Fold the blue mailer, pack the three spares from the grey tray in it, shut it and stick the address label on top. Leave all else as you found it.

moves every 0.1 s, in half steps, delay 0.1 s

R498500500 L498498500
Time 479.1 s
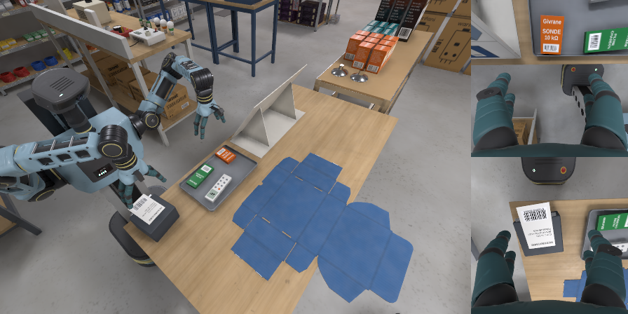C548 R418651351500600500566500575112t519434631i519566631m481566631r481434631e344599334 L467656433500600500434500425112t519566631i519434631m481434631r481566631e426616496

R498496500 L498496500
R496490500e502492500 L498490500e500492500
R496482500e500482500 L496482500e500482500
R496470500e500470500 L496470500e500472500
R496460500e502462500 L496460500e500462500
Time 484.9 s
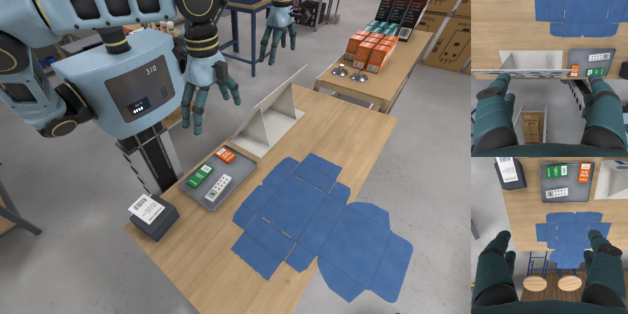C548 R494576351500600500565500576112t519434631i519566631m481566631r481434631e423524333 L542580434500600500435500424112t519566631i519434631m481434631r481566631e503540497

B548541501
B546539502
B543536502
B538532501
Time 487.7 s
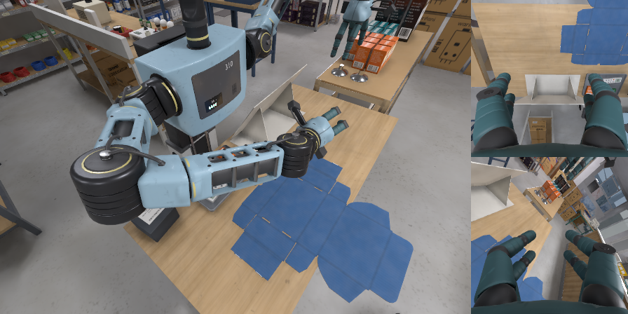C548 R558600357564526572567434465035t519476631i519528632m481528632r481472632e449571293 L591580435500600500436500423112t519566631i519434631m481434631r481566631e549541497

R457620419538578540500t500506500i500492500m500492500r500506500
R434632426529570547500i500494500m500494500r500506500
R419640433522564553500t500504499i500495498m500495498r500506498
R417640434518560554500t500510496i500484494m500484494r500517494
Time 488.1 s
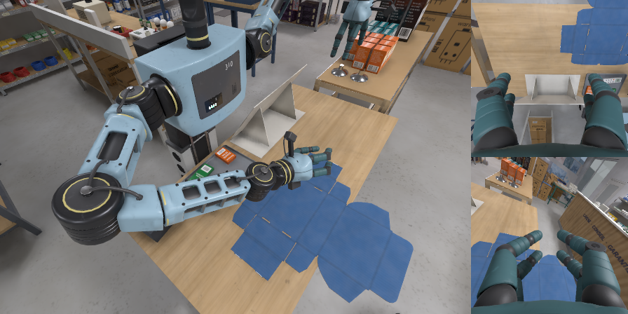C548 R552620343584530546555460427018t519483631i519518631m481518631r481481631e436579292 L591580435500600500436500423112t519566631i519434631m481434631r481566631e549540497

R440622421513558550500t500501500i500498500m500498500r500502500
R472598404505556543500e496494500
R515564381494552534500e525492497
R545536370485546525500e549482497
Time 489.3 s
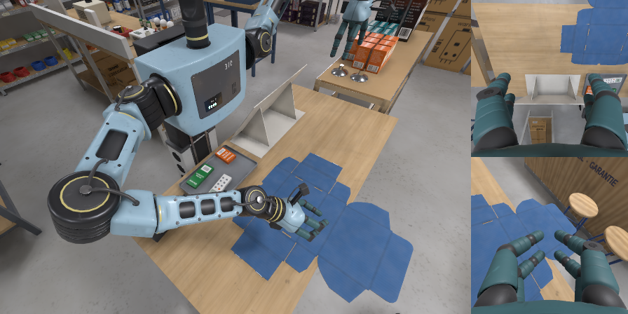C548 R550643313582558503521474406014t519484631i519515631m481515631r481485631e439577292 L591580435500600500436500423112t519566631i519434631m481434631r481566631e549540497

R514492481494508499500e508506499
R531486459490514499500e518516498
R547478435488524501500e528522499
R560472410488534503500e538532502 Le502504496
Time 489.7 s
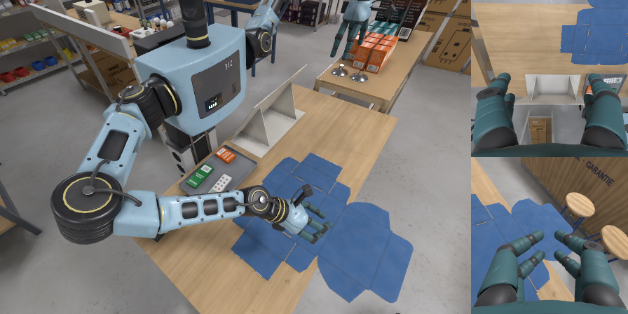C548 R553641309582558497517471406014t519484631i519515631m481515631r481485631e441579292 L591580435500600500436500423112t519566631i519434631m481434631r481566631e549540497

R562468392489544507500e548546505
R555470381494550513500e549554507
R538484377506556521500e555564512
R514506387521556530500e554576518
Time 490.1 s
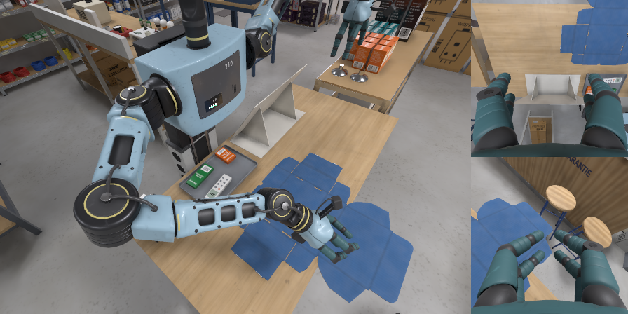C548 R563637292575561476497466406014t519484631i519515631m481515631r481484631e449586293 L591580435500600500436500423112t519566631i519434631m481434631r481566631e549541497

R486536404540554539500e549588526
R457568433559548545500e545594531
R429596466579538549500e536598538
R411612504593526547500e530596541
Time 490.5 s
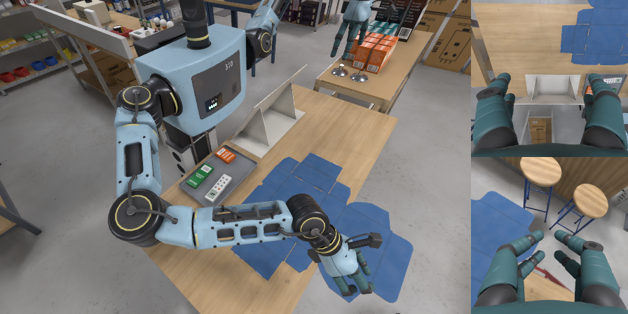C548 R561643276552581473475485405014t519484631i519515631m481515631r481484631e456600297 L591580435500600500436500423112t519566631i519434631m481434631r481566631e549541497

R401616539604514542500e521592547
R400608565607504530500e513586548
R405592580602498519500e507576545
R417572581593496510500e503564543
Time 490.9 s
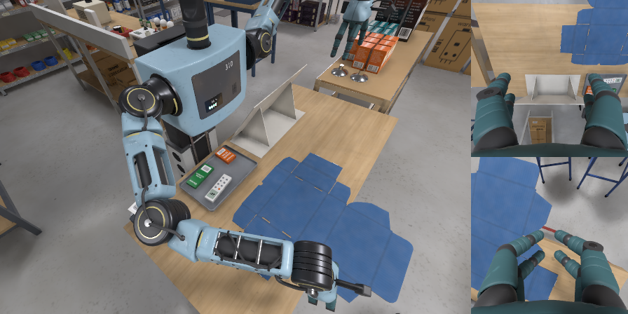C548 R546661283532593519466530411014t519484631i519515631m481515631r481484631e458614304 L591580435500600500436500423112t519566631i519434631m481434631r481566631e549541497

R432552571578494503500e502548534
R450534555559496498500e503536527
R468520535536498498500
R482508518
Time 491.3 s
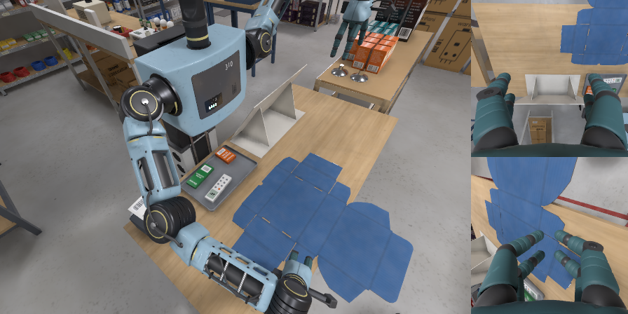C548 R536669294530578556467563430015t519484631i519515631m481515631r481484631e458621309 L591580435500600500436500423112t519566631i519434631m481434631r481566631e549541497

R491502509508500501500
hold
hold
hold
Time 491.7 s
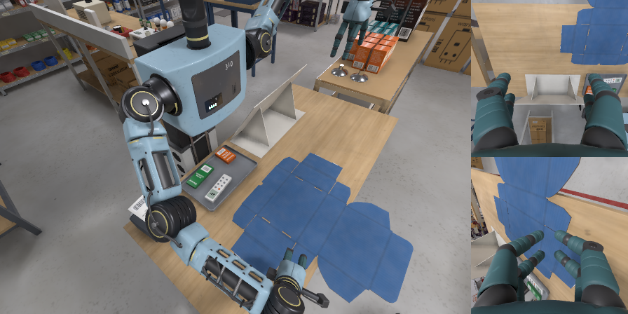C548 R535670296530574560467567433015t519484631i519515631m481515631r481484631e458622309 L591580435500600500436500423112t519566631i519434631m481434631r481566631e549541497

hold
hold
hold
R496498502
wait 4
L498502502
L503510506498504502500
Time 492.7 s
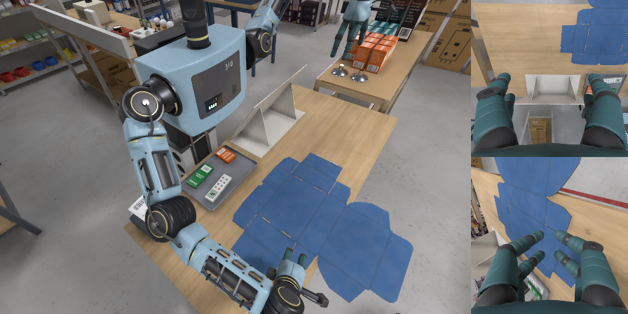C548 R534669296529574560467567433015t519484631i519515631m481515631r481484631e457622309 L591580435500600500436500423112t519566631i519434631m481434631r481566631e549541497

L511526513494508501500
L520546518492514503500
L524568519487522505500
L527594513485532506500e535588526
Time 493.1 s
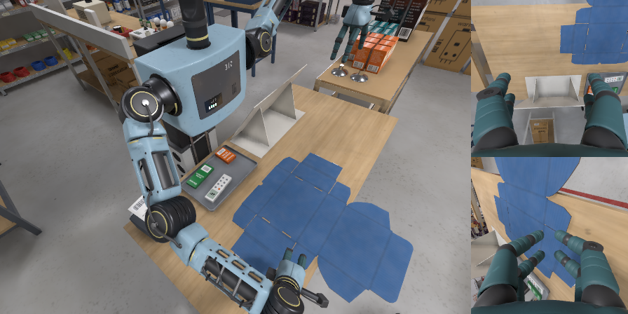C548 R534669296529574560467567433015t519484631i519515631m481515631r481484631e457622309 L594587437498600496431495428112t519566631i519434631m481434631r481566631e551547501

L525618497483544508500e546610521
L517638472483558506500e555626508
L504660442483570506500e566640489
L488676408483580504500
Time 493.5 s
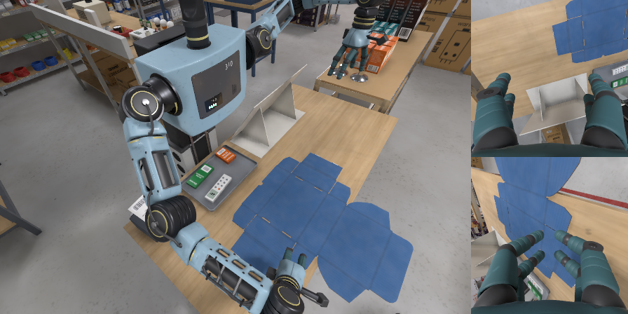C548 R534669296529575560467567433015t519484631i519515631m481515631r481484631e457622309 L598608435490599488414486451112t519566631i519434631m481434631r481566631e559566503

L464686373486592500500e580652434
L437684340487606494500e579644402
L406666311488622485500e579626368
L378644295489636475500e572606341
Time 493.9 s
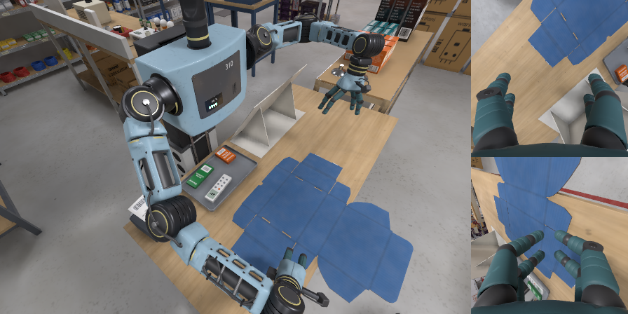C548 R535669296529575560467567433015t519484631i519515631m481515631r481484631e457622309 L591638412483598488401484505112t519566631i519434631m481434631r481566631e572590490

L356618293490646465500e562578320
L340594305491652455500e548550306
L336574327492654447500e533520306
L341558356492654441500e515494307
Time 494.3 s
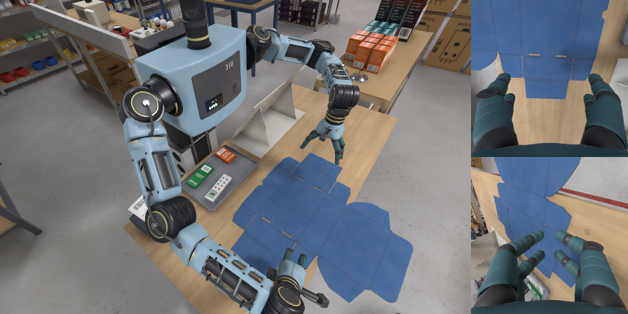C548 R534669296529575560467567433015t519484631i519515631m481515631r481484631e457622309 L568655380497600493436503576112t519566631i519434631m481434631r481566631e581600460

L354546385493648437500e500476321
L373538414495640435500e488460338
L396534436499628437500e477458359
L418528455500614442500e471452378
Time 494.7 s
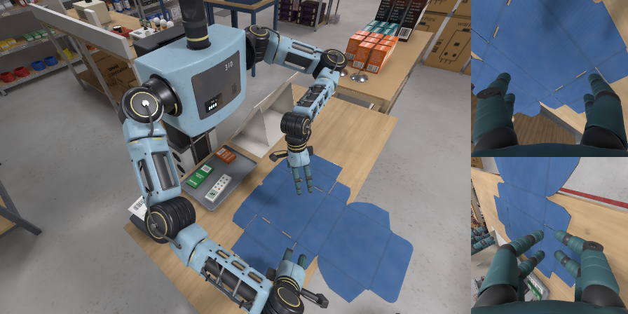C548 R534669296529574560467567433015t519484631i519515631m481515631r481484631e457622309 L547663363523596483513514598112t519566631i519434631m481434631r481566631e580596432

L439524471502596448500e471456402
L458518481503576458500e474462427
L473512491502554468500e478470447
L484506496502534480500
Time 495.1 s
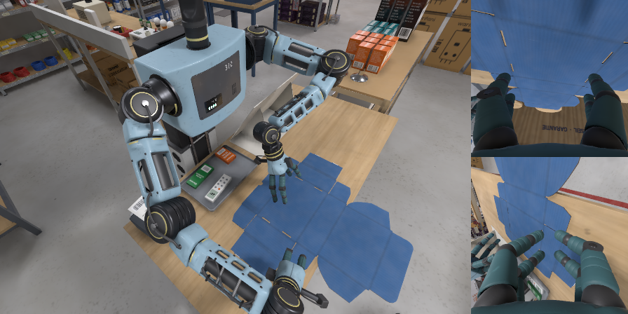C548 R534669296529574560467567433015t519484631i519515631m481515631r481484631e457622309 L539666358537588470559503581112t519566631i519434631m481434631r481566631e575590418

hold
hold
hold
L500500502
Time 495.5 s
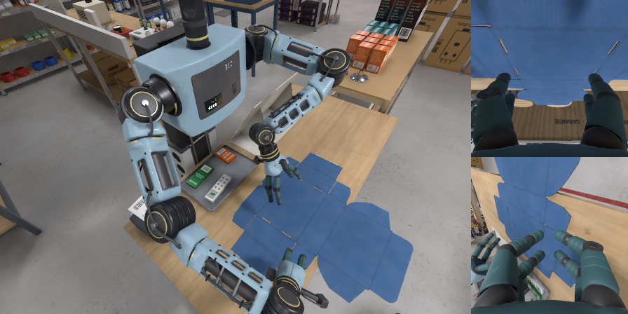C548 R534669296529574560467567433015t519484631i519515631m481515631r481484631e457622309 L538666358538587468565500576112t519566631i519434631m481434631r481566631e574588416

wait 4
L500498504
hold
hold
R500522504 L500530502488500485500
R501548506500498498500 L500560500475500471500
R503568508 L500584498468500462500
